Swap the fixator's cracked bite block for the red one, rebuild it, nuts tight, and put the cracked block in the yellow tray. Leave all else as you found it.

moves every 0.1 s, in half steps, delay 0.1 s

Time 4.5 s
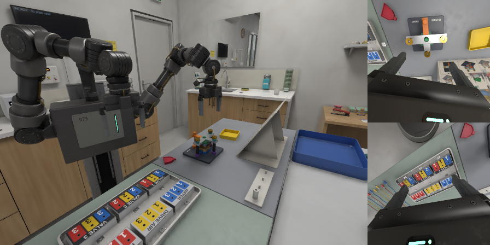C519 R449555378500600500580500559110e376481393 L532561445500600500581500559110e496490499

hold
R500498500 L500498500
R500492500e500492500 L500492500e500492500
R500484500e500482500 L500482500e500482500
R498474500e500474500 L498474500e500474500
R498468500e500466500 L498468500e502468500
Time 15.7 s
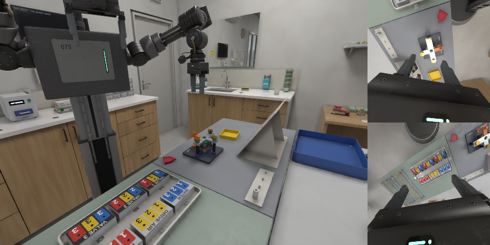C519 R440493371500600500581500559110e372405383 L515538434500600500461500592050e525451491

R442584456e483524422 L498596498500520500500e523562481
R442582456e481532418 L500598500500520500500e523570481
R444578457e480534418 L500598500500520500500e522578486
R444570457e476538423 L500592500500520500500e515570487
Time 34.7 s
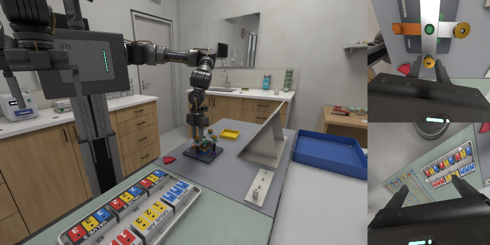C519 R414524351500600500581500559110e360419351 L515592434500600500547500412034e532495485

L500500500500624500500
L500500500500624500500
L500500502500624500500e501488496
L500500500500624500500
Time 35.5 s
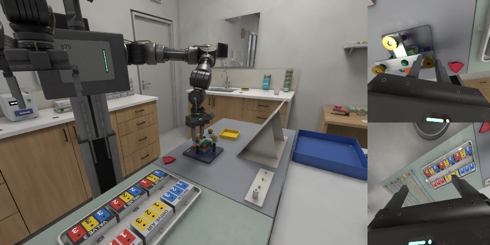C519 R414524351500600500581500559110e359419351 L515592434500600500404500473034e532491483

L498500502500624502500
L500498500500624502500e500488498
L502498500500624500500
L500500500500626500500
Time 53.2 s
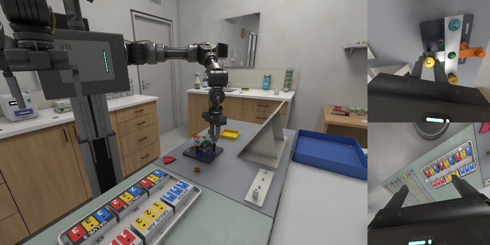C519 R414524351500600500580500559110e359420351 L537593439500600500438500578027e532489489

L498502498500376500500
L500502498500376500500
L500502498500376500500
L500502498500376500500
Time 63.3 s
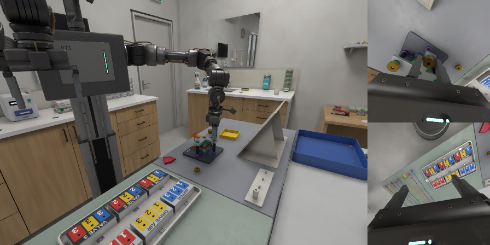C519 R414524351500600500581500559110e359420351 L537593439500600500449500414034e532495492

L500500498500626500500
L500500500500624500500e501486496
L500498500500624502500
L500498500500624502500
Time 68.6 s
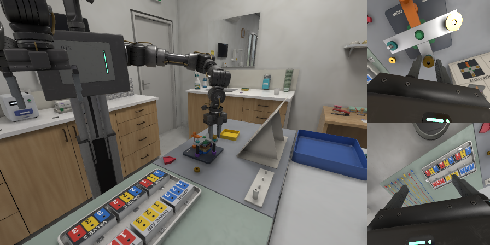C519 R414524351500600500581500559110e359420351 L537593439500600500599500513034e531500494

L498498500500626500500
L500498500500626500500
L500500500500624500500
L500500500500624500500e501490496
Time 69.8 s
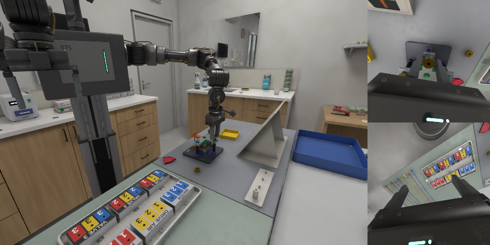C519 R414524351500600500581500559110e359420351 L537592439500600500417500445034e532494491

L500500500498624500500
L500500500500624500500
L500498500500624500500
L500498500500626500500e502484490
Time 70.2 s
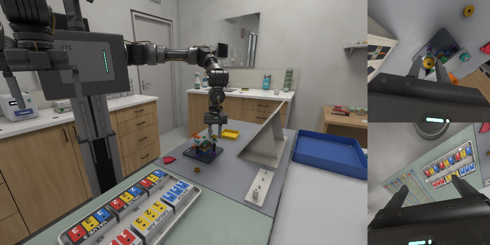C519 R414524351500600500580500559110e359420351 L537593439500600500402500520034e532492491

L500500500500624500500
L500498500500620500466
L498498500500586500500
L498500500500550500500
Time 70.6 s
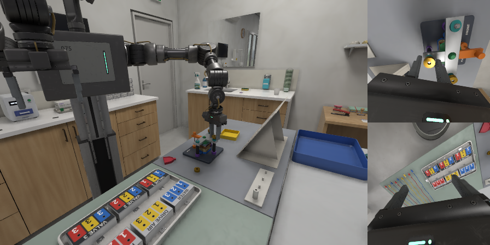C519 R414524351500600500581500559110e359420351 L537592439500600500454500589034e532489489

L500502500500522500500
hold
hold
hold
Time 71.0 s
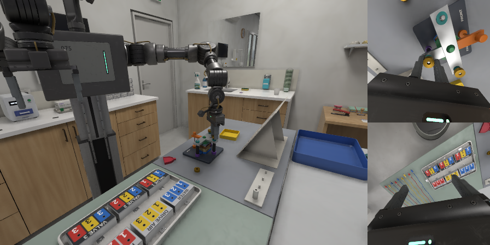C519 R414524351500600500580500559110e359420351 L537592439500600500475500597027e532489489

hold
L500500500500450500500
L500500500500400500500e499504506
L500500500500376500500
L500500500500374500500
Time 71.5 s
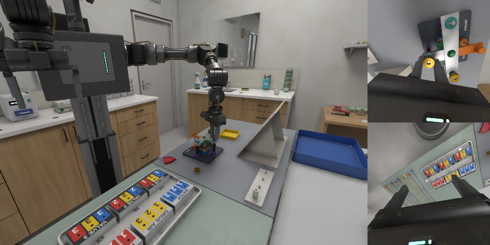C519 R414524351500600500580500559110e359419351 L537592439500600500436500576027e532490490

L500500500500376500500
L500500500500376500500
L500500498500374500500
L500500498500376500500e500508502
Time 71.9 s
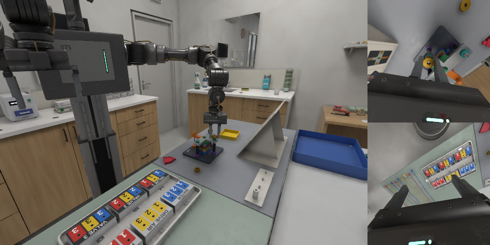C519 R414524351500600500581500559110e359420351 L537592439500600500400500498027e532493491

L500500498500374500500
L500500498500374500500
L500500498500376500500
L500500500500376500500
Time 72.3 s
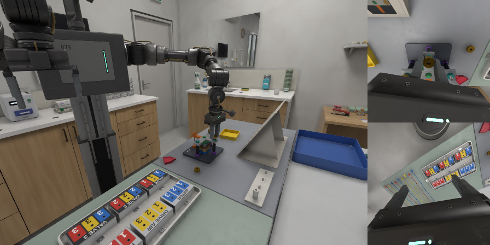C519 R414524351500600500580500559110e359420351 L537592439500600500440500420027e532495492

L500500500500374500500e500508500
L500500500500376500500
L500500500500376500500
L500500500500376500500
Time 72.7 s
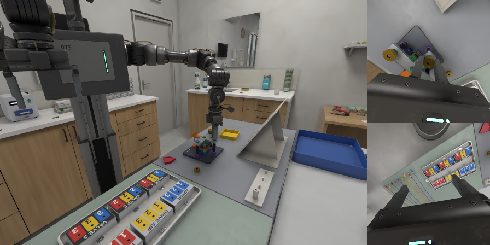C519 R414524351500600500581500559110e359420351 L537592439500600500525500403027e531498493

L500500500500374500500
L500500500500376500500e500506498
L500500500500376500500
L500500500500376500500
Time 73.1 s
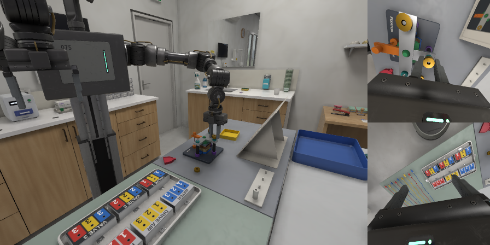C519 R414524351500600500581500559110e359420351 L537592439500600500586500449027e531499494

L500500500500376500500
L500500500500374500500
L500500500500374500500e499508496
L500500500500382500510
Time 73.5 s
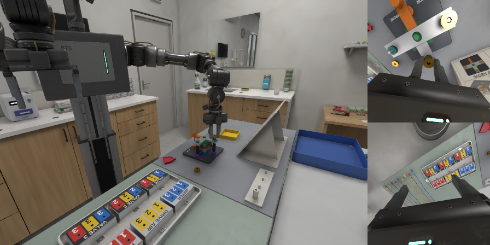C519 R414524351500600500581500559110e359420351 L537592439500600500589500545027e531502495

L500500500500426500507
L500500500500470500500
L500500498
L500500500500508500500
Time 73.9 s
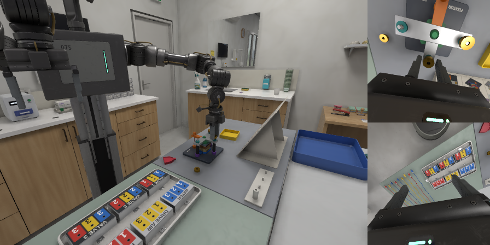C519 R414524351500600500581500559110e359420351 L537592439500600500560500580034e531502495

L500500500500548500500
L500500500500592500500
L498500500500614500500e503486495
L498500500500618500500
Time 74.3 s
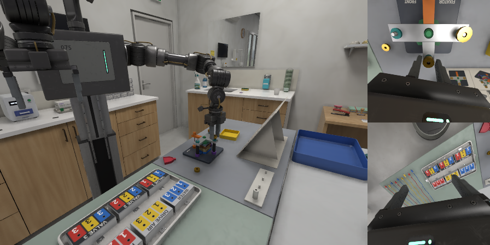C519 R414524351500600500581500559110e359420351 L537592439500600500588500547034e531501494

L500498500500618500500
L500498500500618500500
L500500502500618500500
L500500502500620500500e502490492
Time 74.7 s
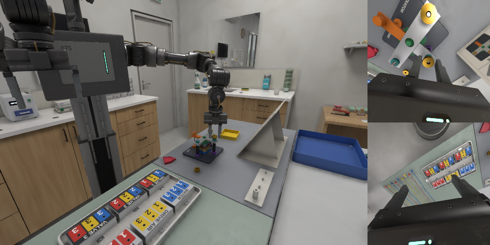C519 R414524351500600500581500559110e359420351 L537592439500600500594500465034e531500494

L500500500500618500500
L500500498500618500500
L500500500500616500500
L500498500500618500500e501486494
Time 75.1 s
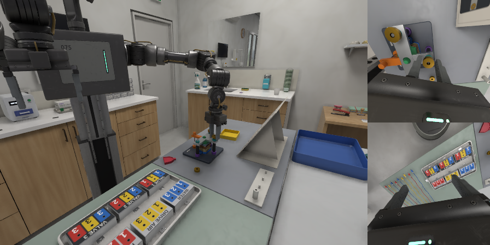C519 R414524351500600500581500559110e359420351 L537592439500600500545500411034e531498493

L500498500500620500500
L498500500500618500500
L498500500498618500500
L500500500498618500500
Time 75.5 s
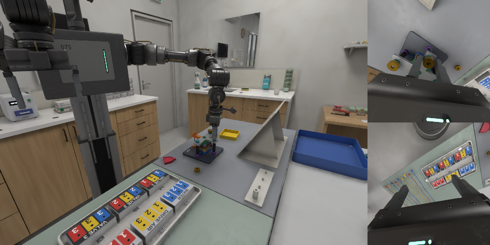C519 R414524351500600500581500559110e359420351 L537592439500600500452500412034e532495492

L500500502500618500500e502484492
L500500500500620500500
L500498498500618500500
L500500500500618500500
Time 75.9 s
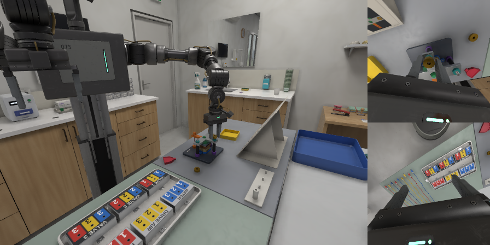C519 R414524351500600500581500559110e359419350 L537592439500600500402500478034e532493491

L500498500500618500500
L500500502500610500466
L500498500500574500500
L498500502500534500500
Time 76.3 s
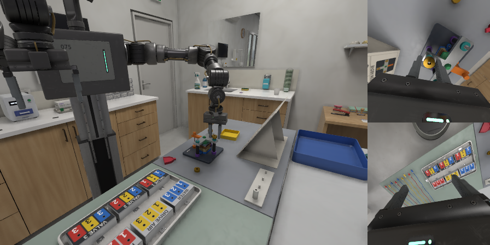C519 R414524351500600500581500559110e359419350 L537592439500600500412500548034e532491491

L500500498e501492496
hold
hold
hold
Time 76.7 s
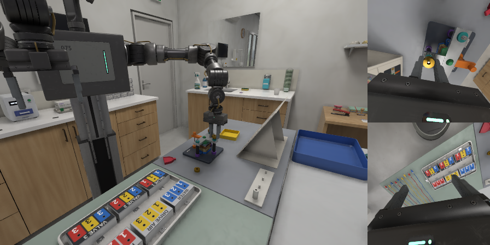C519 R414524351500600500580500559110e359420351 L537592439500600500421500561026e532490490

hold
hold
L500498498500450500500
L500498498500400500500
L500496498500376500500
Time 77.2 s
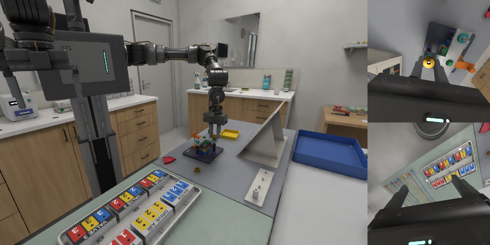C519 R414524351500600500580500559110e359420351 L537592439500600500409500541026e532491490

L500494498500376500500
L500494498500376500500e499508506
L500494498500374498500
L500494498500374498500
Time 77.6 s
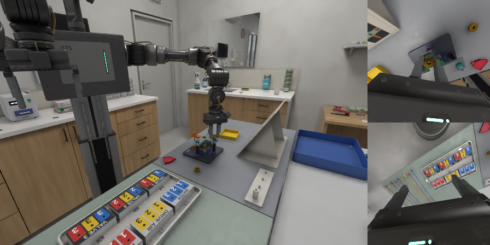C519 R414524351500600500581500559110e359419350 L537592439499600500411499455026e532494492

L502494498498374498500
L502494498498376498500e501502506
L500496500500376500500
L500496500500376500500
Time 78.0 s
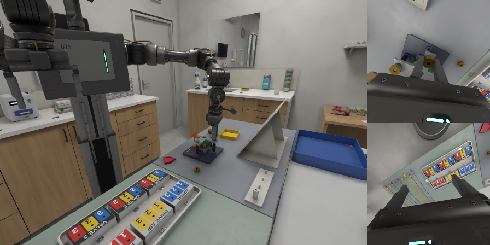C519 R414524351500600500581500559110e359420351 L537592439500600500480500402025e532496493

L500496500500376500500
L500496500500376500500
L500496498500376500500
L500496498500374500500e500502502
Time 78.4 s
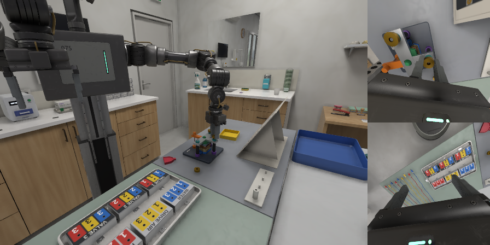C519 R414524351500600500581500559110e359420351 L537592439500600500555500416025e531498494

L500496498500374500500
L500496498500374500500
L500496498500374500500
L500496498500376500500
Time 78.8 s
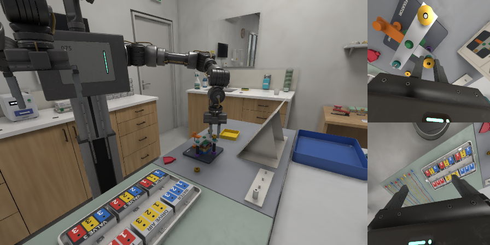C519 R414524351500600500580500559110e359420351 L537592439500600500600500502025e531500495

L500496498500378500500e500498500
L502496498500376500500e502492492
L502496498500382500500
L502498498500426500500
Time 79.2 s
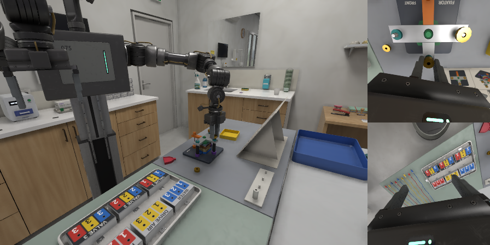C519 R414524351500600500580500559110e359420351 L537591439500600500561500579025e531500494

L502500500500472500500
hold
hold
L500496498
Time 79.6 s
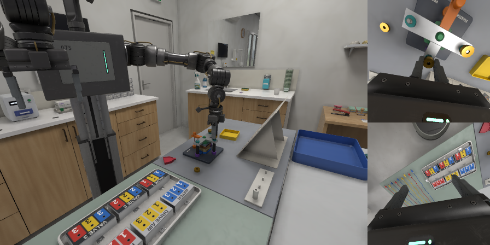C519 R414524351500600500581500559110e359420351 L537591439500600500542500591025e531501494

L500490498
L502486500
L502484498500504500500
L501486496500522500500
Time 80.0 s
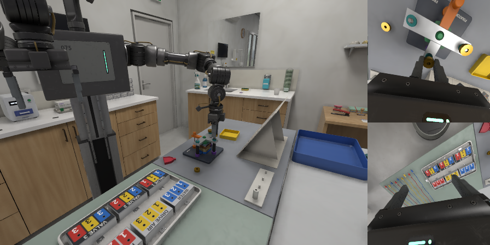C519 R414524351500600500581500559110e359420351 L537589439500600500542500591025e531500495

L502488490500546500500e503480486
L507494485500574500500e505470479
L515498479500594500500
L518506473500604500500
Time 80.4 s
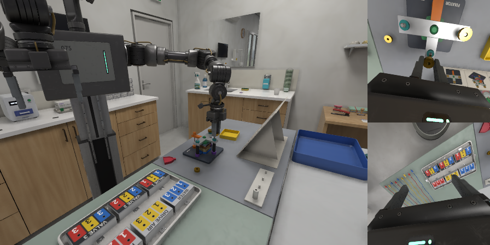C519 R414524351500600500581500559110e359421351 L539588436500600500580500561025e532496491

L520512466500606500500
L522526464500606498500
L522536464500608498500e496502446
L522546466500608500500
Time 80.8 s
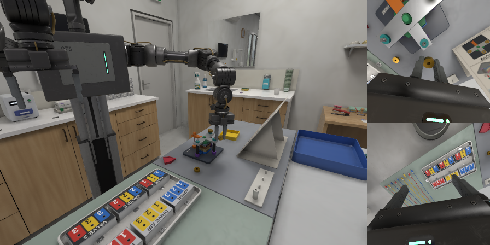C519 R414524351500600500581500559110e359420351 L544593429500600500599500488025e531496481

L523550462498606500500
L522556464498606500500
L522556466500608500500
L519556471500608498500
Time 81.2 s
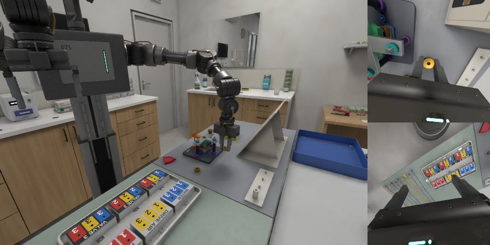C519 R414524351500600500580500559110e359420351 L548604421499600500563501422025e529501468

L514554474498602498500
L510552482498582500500
L507544489500556500500
L503534497500530500500
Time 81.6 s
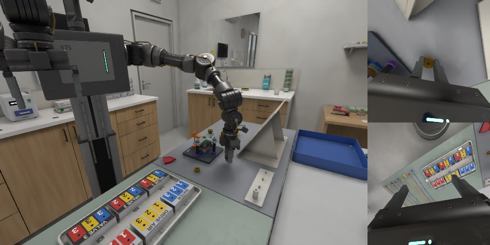C519 R414524351500600500581500559110e359420351 L551615417500600500508500400025e525507458

L500526500
L500516500
L498508500500500500517
hold
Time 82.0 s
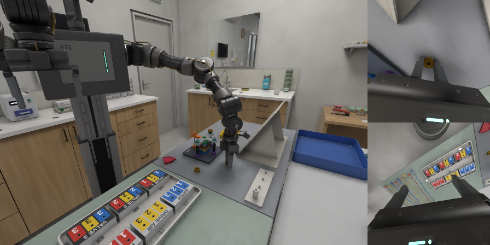C519 R414524351500600500580500559110e359420351 L551619417500600500504500400025e524510457

hold
L500498500
hold
hold
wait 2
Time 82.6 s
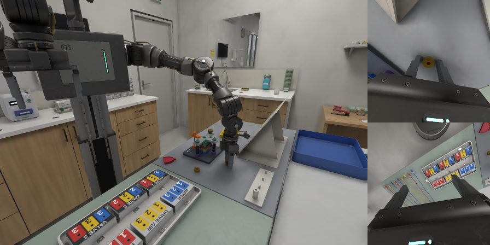C519 R414524351500600500581500559110e359420351 L551619417500600500504500400042e524510457

hold
L500492500
L500482502
L500470500
L500464502500504500500
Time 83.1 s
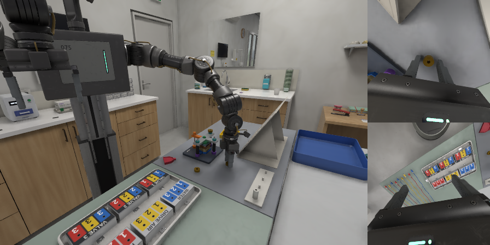C519 R414524351500600500581500559110e359420351 L551616417500600500504500400042e524508457

L502458509500522500500
L504454519500546500500
L505450534500572500500e521458544
L506450548500594500500e521462560
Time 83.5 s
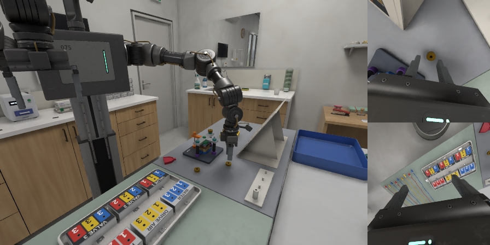C519 R414524351500600500581500559110e359420351 L552606420500600500473500404042e528499464

L504450564500604500500e520458574
L500448574500606502500e518462584
L492452580500608502500e514468593
L486454579500608500500e510472594
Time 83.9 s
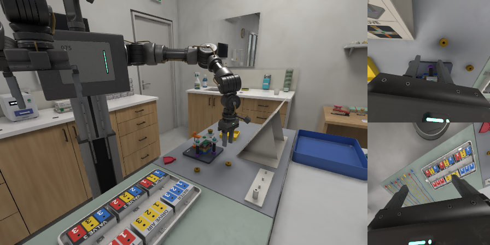C519 R414524351500600500580500559110e359420351 L552596435500600500414500449042e532491482

L477460577500606500500e500476592
L467466573502606500500
L460474569502606500500e494492583
L455482564502606502500
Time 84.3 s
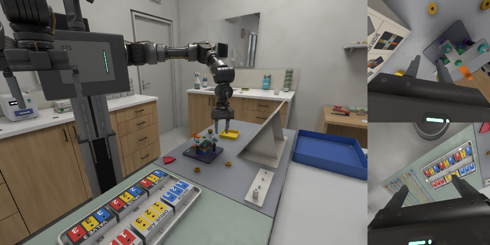C519 R414524351500600500581500559110e359420351 L547589449501600500401501513042e532487496

L455490554500608502500
L460494540500604500500
L469498530502584500500
L477500519502558500500
